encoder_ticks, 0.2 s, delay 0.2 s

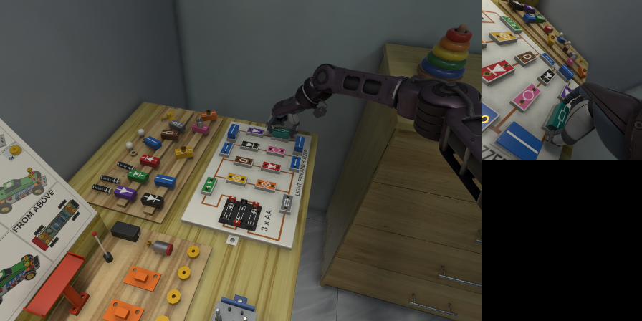R joints 83 74 -99 52 124 -48 -46, 499 -548 38, -1 -1 -100, 98 18 -1, 34, tips 12 8 104, 12 71 105, 5 36 59, -9 34 51, -19 34 46. Torso joints 561. Base. Camera 315 99 568, 31 -65 -70, -90 -45 2
2996,2888,923,2640,3456,1504,1526,34,12,8,104,12,71,105,5,36,59,-9,34,51,-19,34,46,561,0,0,2048

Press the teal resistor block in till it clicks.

3032,2897,930,2651,3420,1473,1554,23,13,17,104,12,62,105,5,36,62,-9,34,55,-18,32,50,561,0,0,2048
